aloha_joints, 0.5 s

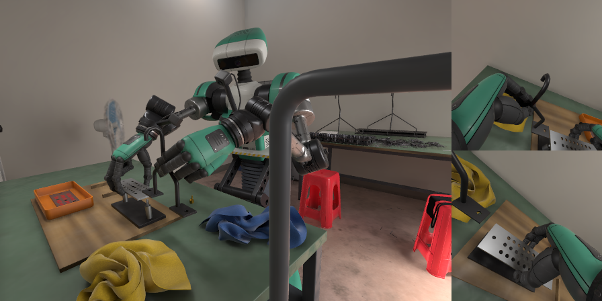R joints 80 4 -64 67 29 -85 60, 650 32 81, 2 -1 -100, 99 -13 2, 52, tips 15 13 124, 24 79 125, 6 79 125, -10 43 56, -22 42 50. L joints 48 27 -5 84 57 -63 44, 689 219 170, 27 -81 -52, -95 -32 1, 0, tips 14 -41 124, 23 -48 125, 6 -48 125, -10 -43 56, -22 -42 51. Torso joints 224. Base. Camera 948 573 286, -77 -60 -21, -61 79 -4
[0.840, 0.469, -0.096, 1.475, 0.988, -1.095, 0.771, 0.00, 0.014, -0.041, 0.124, 0.023, -0.048, 0.125, 0.006, -0.048, 0.125, -0.010, -0.043, 0.056, -0.022, -0.042, 0.051, 1.400, 0.073, -1.121, 1.166, 0.513, -1.491, 1.045, 0.54, 0.015, 0.013, 0.124, 0.024, 0.079, 0.125, 0.006, 0.079, 0.125, -0.010, 0.043, 0.056, -0.022, 0.042, 0.050, 0.224, 0.000, 0.000, 0.000]

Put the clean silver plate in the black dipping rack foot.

[0.840, 0.470, -0.095, 1.478, 0.988, -1.096, 0.773, 0.00, 0.016, -0.053, 0.120, 0.021, -0.041, 0.122, 0.005, -0.042, 0.122, -0.011, -0.044, 0.055, -0.021, -0.041, 0.052, 1.391, 0.071, -1.123, 1.151, 0.516, -1.478, 1.030, 0.39, 0.016, 0.023, 0.124, 0.023, 0.073, 0.124, 0.006, 0.074, 0.124, -0.010, 0.043, 0.055, -0.022, 0.042, 0.050, 0.224, 0.000, 0.000, 0.000]
